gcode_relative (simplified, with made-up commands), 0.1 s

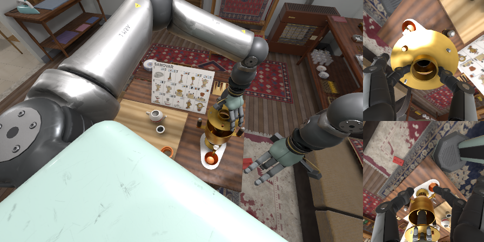R 424 -140 341, 0 0 -100, -94 35 1, 40, tips 0 -30 145, 23 103 129, 0 28 147, -23 102 129. L 535 88 325, 0 -1 -100, 43 90 -1, 51, tips 0 37 145, 23 -77 145, 0 -32 147, -23 -77 145. Base. Head 35 58. Camera 110 34 873, 43 31 -85, 57 -82 0

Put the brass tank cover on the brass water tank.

T1 G91 G1 X0.0 Y0.0 Z0.0 A0.0 B0.0 C0.0 S40.8
T2 G91 G1 X0.4 Y-0.2 Z-4.9 A0.0 B0.0 C0.0 S36.0
